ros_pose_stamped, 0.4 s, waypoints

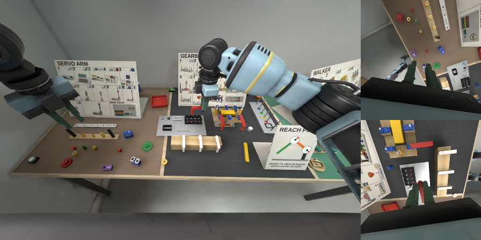R 577 -101 956, 0 -1 -100, -99 -11 0, 13. L 431 327 1026, 0 -1 -100, 80 -60 1, 24. Base. Head 0 49. Camera 192 0 1306, 66 0 -76, 0 -100 0
right_pose: {position: {x: 0.5766, y: -0.1007, z: 0.9559}, orientation: {x: 0.746, y: -0.666, z: 0.004, w: 0.003}}
right_gripper: {position: 0.0130}
left_pose: {position: {x: 0.4311, y: 0.3274, z: 1.0255}, orientation: {x: 0.895, y: 0.445, z: 0.000, w: 0.005}}
left_gripper: {position: 0.0242}
base: {forward: 0.0000, left: 0.0000, turn_left: 0.000}
head: {pan: -0.002, tilt: 0.856}

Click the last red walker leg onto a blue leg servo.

right_pose: {position: {x: 0.6116, y: -0.1537, z: 0.9620}, orientation: {x: 0.512, y: -0.859, z: 0.004, w: 0.002}}
right_gripper: {position: 0.0060}
